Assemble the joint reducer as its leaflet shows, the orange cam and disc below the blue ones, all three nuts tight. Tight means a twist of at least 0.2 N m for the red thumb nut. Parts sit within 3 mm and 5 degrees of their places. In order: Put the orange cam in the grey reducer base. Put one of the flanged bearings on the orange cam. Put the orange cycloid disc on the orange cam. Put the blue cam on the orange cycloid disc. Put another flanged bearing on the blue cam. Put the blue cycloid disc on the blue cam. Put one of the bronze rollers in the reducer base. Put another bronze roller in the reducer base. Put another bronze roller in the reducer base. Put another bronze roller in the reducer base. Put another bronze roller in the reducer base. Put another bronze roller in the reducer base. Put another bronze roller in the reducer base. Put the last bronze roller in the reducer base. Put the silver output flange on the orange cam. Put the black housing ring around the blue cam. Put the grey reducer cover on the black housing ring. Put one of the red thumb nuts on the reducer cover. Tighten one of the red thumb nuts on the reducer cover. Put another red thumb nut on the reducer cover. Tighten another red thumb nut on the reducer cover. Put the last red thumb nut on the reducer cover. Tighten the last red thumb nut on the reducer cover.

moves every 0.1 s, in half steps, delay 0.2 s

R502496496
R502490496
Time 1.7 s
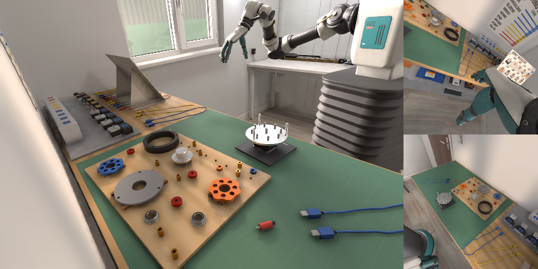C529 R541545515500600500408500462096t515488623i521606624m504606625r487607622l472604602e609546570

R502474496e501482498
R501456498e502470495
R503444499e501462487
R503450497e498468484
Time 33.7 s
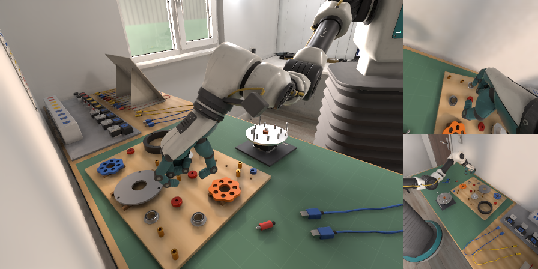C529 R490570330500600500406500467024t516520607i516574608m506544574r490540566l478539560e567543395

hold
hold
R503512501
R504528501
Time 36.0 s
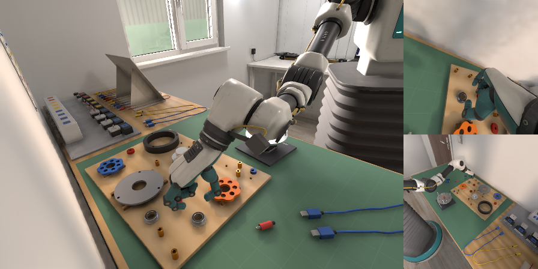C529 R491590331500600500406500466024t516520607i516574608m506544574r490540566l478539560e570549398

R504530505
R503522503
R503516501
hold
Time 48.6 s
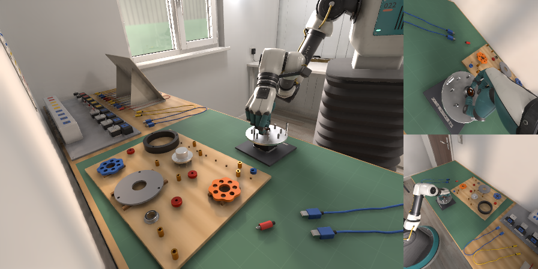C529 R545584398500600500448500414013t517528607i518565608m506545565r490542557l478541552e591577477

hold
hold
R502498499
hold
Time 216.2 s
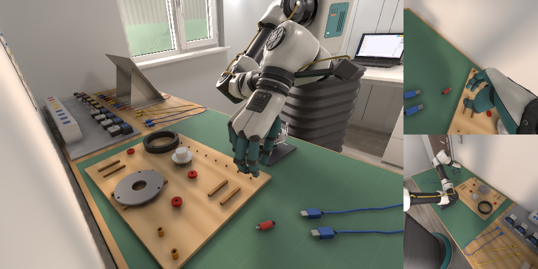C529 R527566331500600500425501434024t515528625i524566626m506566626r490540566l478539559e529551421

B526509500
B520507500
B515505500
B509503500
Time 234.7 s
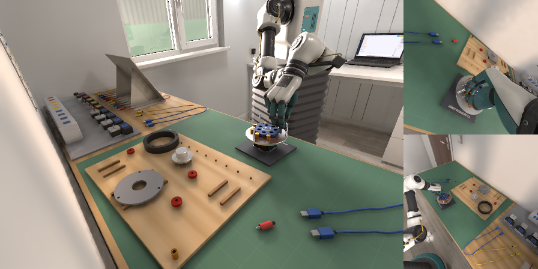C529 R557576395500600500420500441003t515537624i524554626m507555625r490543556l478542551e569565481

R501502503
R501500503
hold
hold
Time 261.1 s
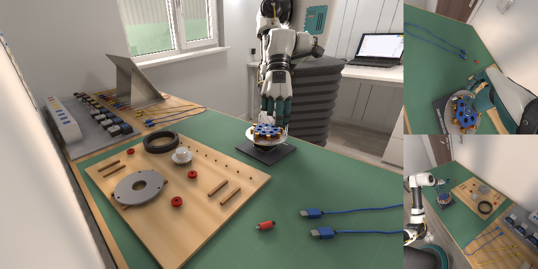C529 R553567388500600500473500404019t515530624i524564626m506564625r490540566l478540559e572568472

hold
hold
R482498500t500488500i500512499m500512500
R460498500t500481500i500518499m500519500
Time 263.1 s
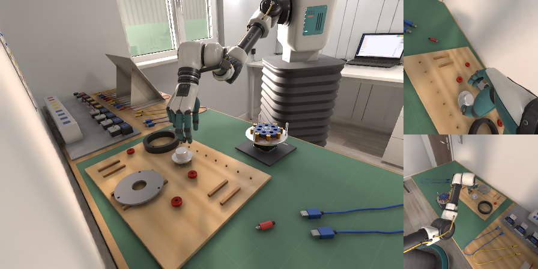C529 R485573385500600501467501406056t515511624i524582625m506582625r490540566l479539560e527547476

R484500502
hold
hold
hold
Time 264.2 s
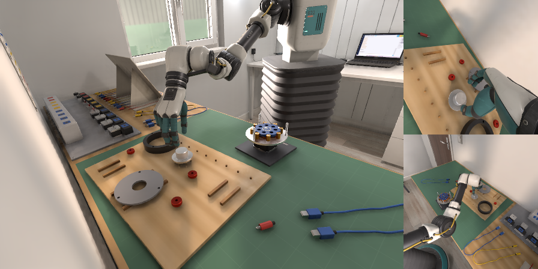C529 R479575385500600500466500406056t515511624i524582625m506582625r490540566l479539560e526545476

R500538506
R502532504
R504526502
R504518502
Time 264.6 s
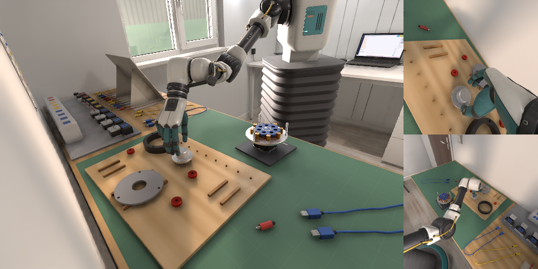C529 R479584386500600500466500406056t515511624i524582625m506582625r490540566l479539560e527548477

R502514502
R502506502
hold
hold
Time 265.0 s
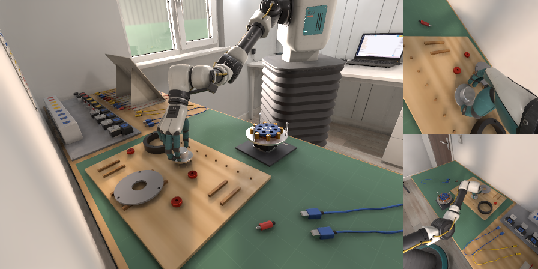C529 R479588386500600500466500406056t515511624i524582625m506582625r490540566l479539560e528549477

hold
Rt500506500i500495500m500495500
hold
Ri500495500m500495500
Rt500504500i500495500m500495500
Rt500504500i500495500m500495500
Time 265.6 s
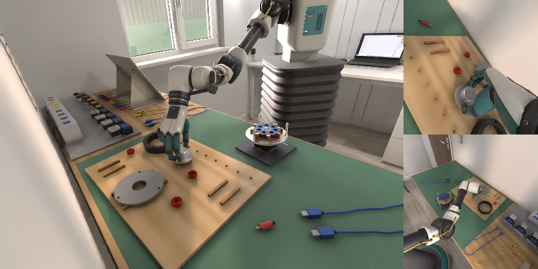C529 R479588386500600500466500406047t515516624i524578625m506577625r490540566l479539560e528549477

Ri500495500m500495500
Rt500504500i500495500m500495500
Ri500495500m500495500
Rt500504500i500495500m500495500
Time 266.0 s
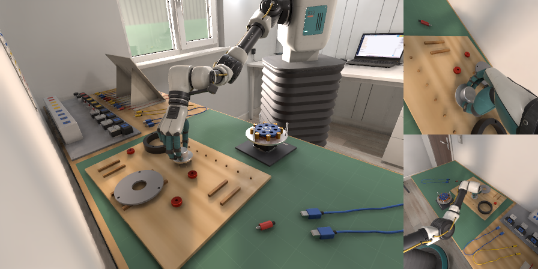C529 R479588386500600500466500406037t515520624i524571625m506571625r490540566l479539560e528549477

Rt500499500i500499500m500499500
Rt501505499i499498499m500498499r500500499l500500499
R502496504t501511498i499495499m500496498r500500497l500500498
Rt501515497i499493498m500494498l501500497
Rr500500497
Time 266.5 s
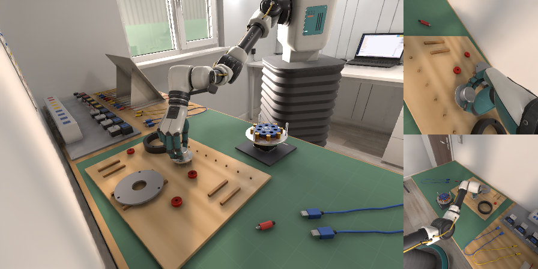C529 R479588386500600500466500406033t515521624i524569625m506569625r490540566l479539559e528549477

Rt501514497i499492498m500493498r500500497l501501497
Rr500500497
R502486502r500500497l500500498
R504472502r500500497l500500498
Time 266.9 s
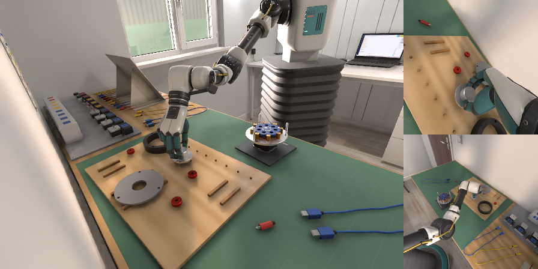C529 R479588386500600500466500406031t515522624i524568625m506568625r490540562l479539556e528549477

R504454502
R504444502r500501497l500501498
R502442502
R502450502
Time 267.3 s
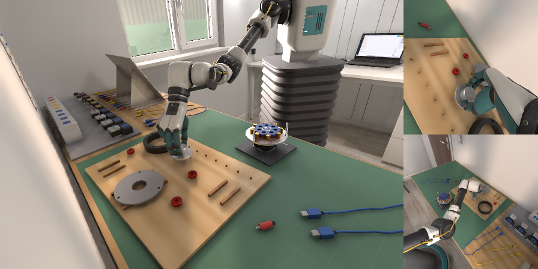C529 R479582386500600500466500406031t515522624i524568625m506568625r491540559l479540553e527547477

R502466502r499501499l500501499
R502480502
hold
Rr500502499l500501499
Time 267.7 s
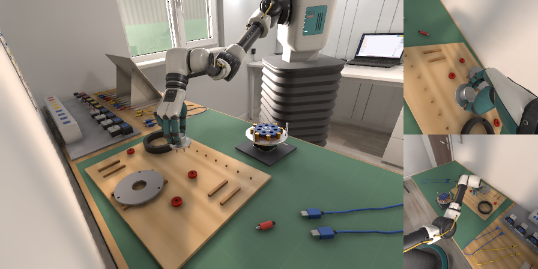C529 R479575386500600500466500406031t515522624i524568625m506568625r490541557l479541552e526545476

hold
R506494504
R520488506500504500500
R538482508500506500500
R560472511500508500500
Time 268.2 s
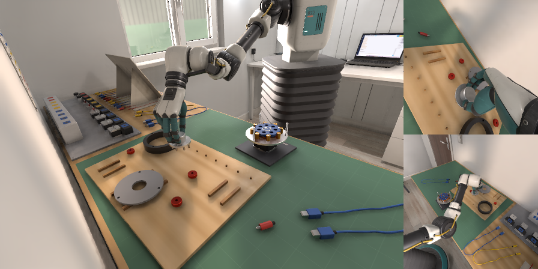C529 R480574386500600500466500406031t515522624i524568625m506568625r490543556l478542551e526546477

R576464513500510500500
R592458517502512500500
R606458517502514498500
R612462517500516498500
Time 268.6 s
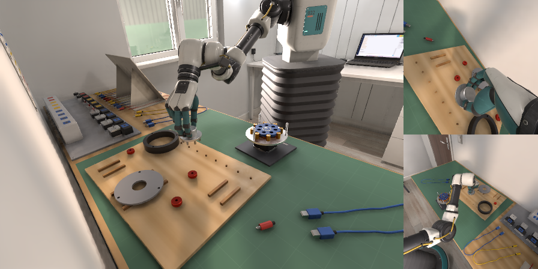C529 R495568389500600500459500409031t515522624i524568625m506568625r490543556l478542551e528552481

R616466519500516498500
R618474519502516498500
R616482519502514498500
R612490517502514498500
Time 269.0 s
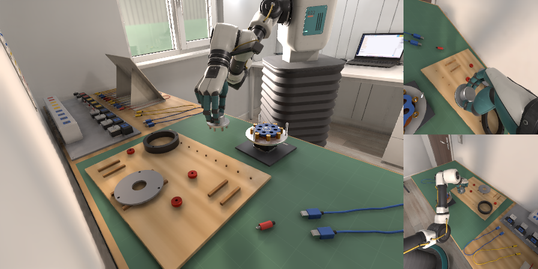C529 R517562392501600499449500414031t515522624i524568625m506568625r490543556l478542551e541560478

R602496517502512498500
R588500513502510498500
R574500513500510498500
R558498511500508500500
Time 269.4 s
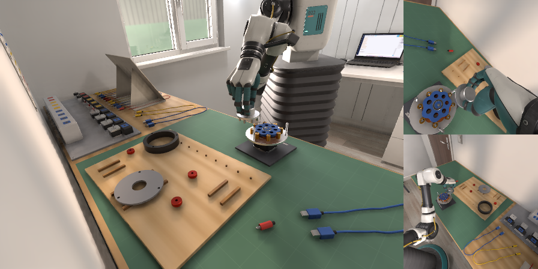C529 R536561395502600500442501419031t515522624i524568625m506568625r490543556l478542551e562566473

R544498508500506500500
R526498504
hold
hold
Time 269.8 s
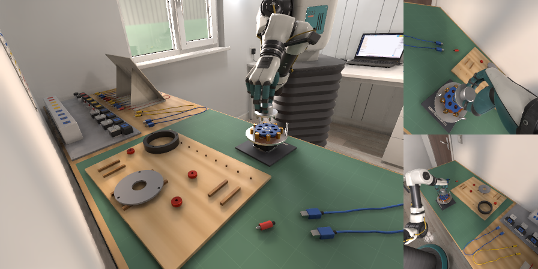C529 R546562397502600499437501422031t515522624i524568625m506568625r490543556l478542551e573568472

hold
hold
hold
hold
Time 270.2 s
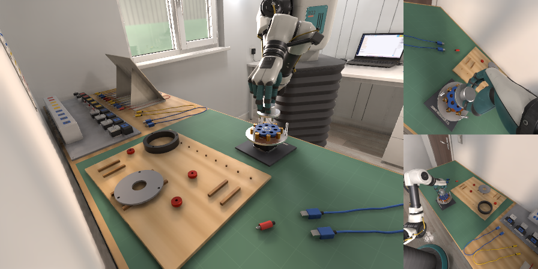C529 R547562397502600500438501422031t515522624i524568625m506568625r490543556l478542551e573568472

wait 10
R502510500500500502500
R502522500
R502528500500502502500
R502524500498502502500
R504518502
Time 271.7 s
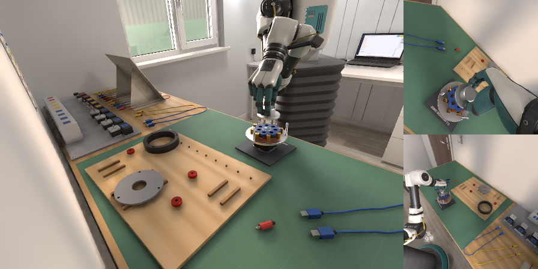C529 R547565397502600500438501422031t515522624i524568625m506568625r490543556l478542551e574570474

R504514502
R502506502
hold
hold
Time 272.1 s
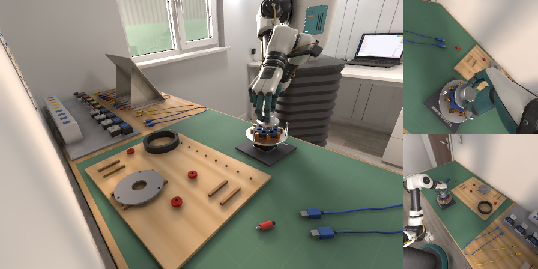C529 R547570396501600499437500422031t515522624i524568625m506568625r490543556l478542551e575571477

hold
Ri500494499
R502498502
R502500502
R502502502
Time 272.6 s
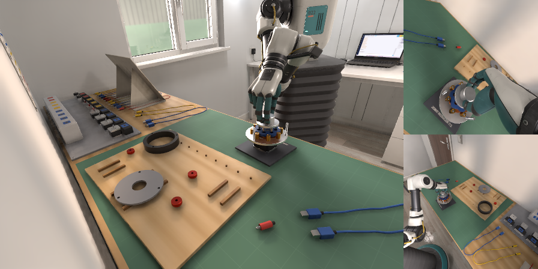C529 R547570396501600499437500422031t515522624i524568625m506568625r490543556l478542551e574571477

R502502502
R504502502
R502500502
R502500502
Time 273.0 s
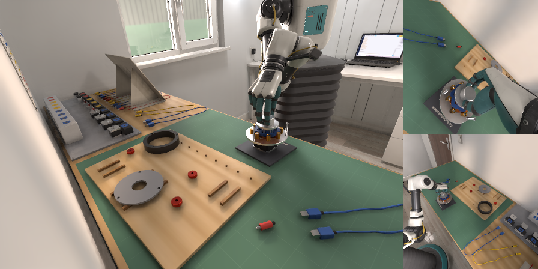C529 R547572396501600499437500422031t515522624i525568625m507568625r490543556l478542551e575572477

R500500504
R500502504
R500500504
R502500504
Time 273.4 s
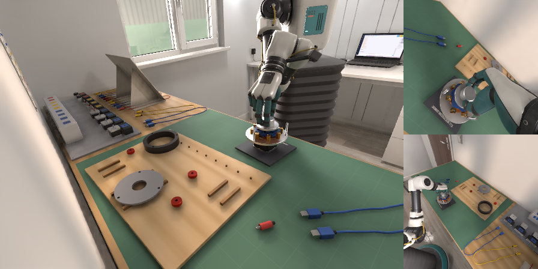C529 R546572397501600499437500422031t515522624i525568625m507568625r490543556l478542551e574572478

R502502502
R502504502
R502504502
hold
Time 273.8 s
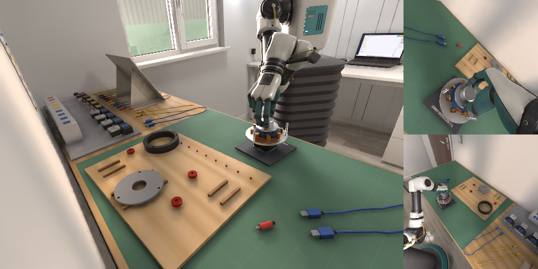C529 R546574397501600499437500422031t515522624i525568625m507568625r490543556l478542551e574573479

R502498502
hold
hold
R502498502500502502500
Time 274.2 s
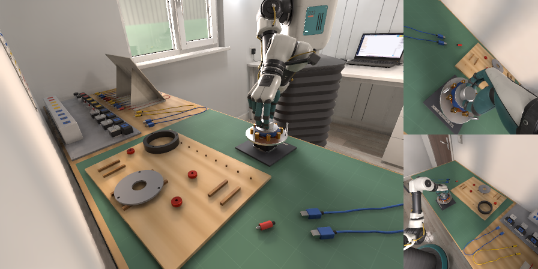C529 R546574397501600499437500422031t515522624i525568625m507568625r490543556l478542551e574573479

R502498502500504502500
R504498502500506500500
R502498502500506500500
R502496502500504500500
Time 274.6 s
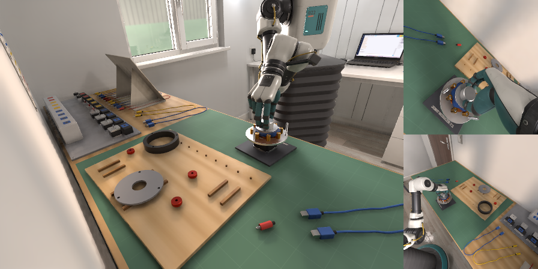C529 R546574397500600499435499424031t515523624i525568625m507568625r490543556l478542551e575573479

Ri498493498
hold
hold
hold
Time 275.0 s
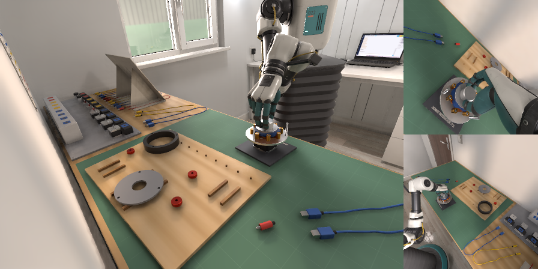C529 R546574397500600499434500425031t515522624i524568625m507568625r490543556l478542551e575573479

R502498502t501512498i499494499m499494498
Rt501505499i500497499m500498499
Rt500499500i500501500m500501500
Rt500497500i500503500m501503500
Rt500495500i500505500m500505500
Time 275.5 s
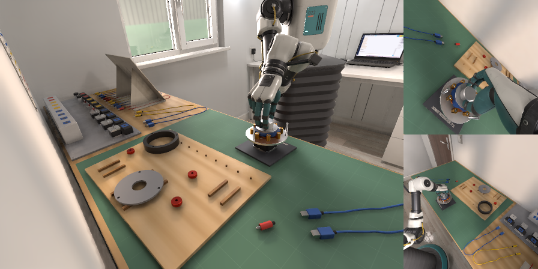C529 R546574397500600499434499425034t515521624i524570625m506569625r490543556l478542551e575573479

Rt500491500i500510500m500511500r500498504l500499503
Rt500495500m500508500r500499503
Ri500505500r500498507l501498506
Rr500500504l500499503
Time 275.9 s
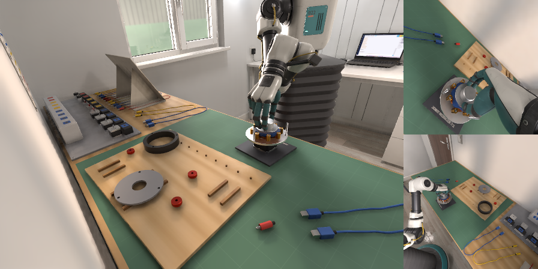C529 R546575397500600499434500425049t515514624i524578625m506579625r490542558l478541553e575573479

Rr500500504l500500503
R502494502r500500502l500500502
R502482502r500500502
R502468502502500500500
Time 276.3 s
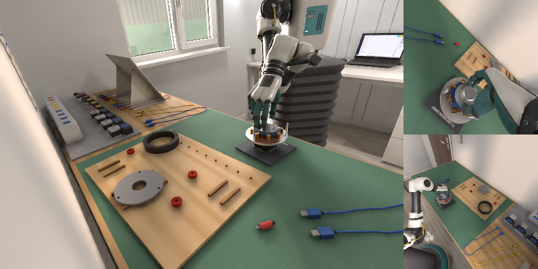C529 R546574397500600499434500425050t515514624i524579625m507579625r490541564l478540557e575573479

R504454500r500499501l501500501
R504450500r500499501
R502462502r500499501
Rl500499501
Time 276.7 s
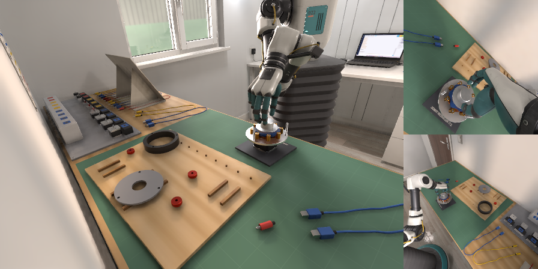C529 R546566397501600500434500425050t515514624i524579625m507579625r490541565l479540559e575570474

R502494502500500502500r500500501
hold
hold
R502496502t500499500i500501500
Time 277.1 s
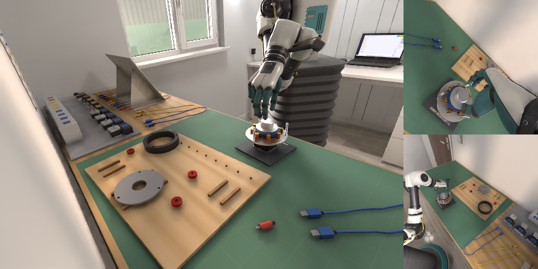C529 R546565397500600500434500425050t515514624i524579625m507579625r490540566l479539559e576569473

Rt500490501i500513499m500506500r500500503
Rt499474499i498526496m499517499r499505523l501498509
Rt499461491i497542486m498536492r496534546l498514537
Rt500461483i497537483m498542485r495576539l493554543
Rt500474483r495579517l488584515
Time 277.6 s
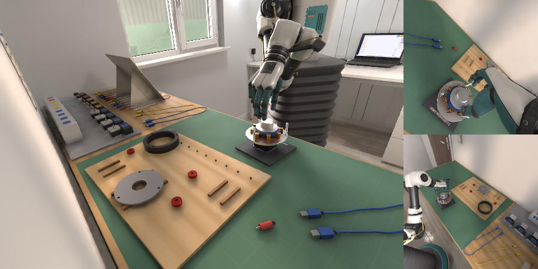C529 R546565397500600500434500425082t514498625i523598623m506591625r490541580l479537565e576569473

Rt499488490i499510493r501557493l491568492
Rt501496495m499507495r503523491l497534482
Ri500501499r503510494l501510490
R494496504t501500500i500499501m500500501r501501500l502504496
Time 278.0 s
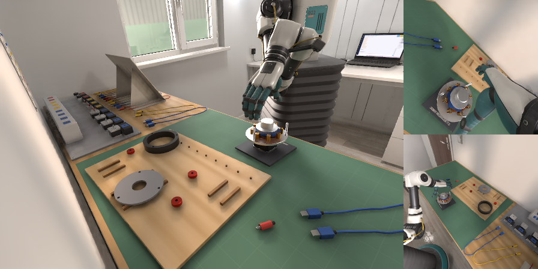C529 R546565397500600500434500425096t514464607i521629607m504628610r486627607l468619590e576569473

R476496508500496500500t500504503i500497502m500497502
R452496513500490500500t500501500i500499500m500499500
R430496517500486500500t500504503i500497502m500498500
R412496521500484500500t500500501i501500500m500500501
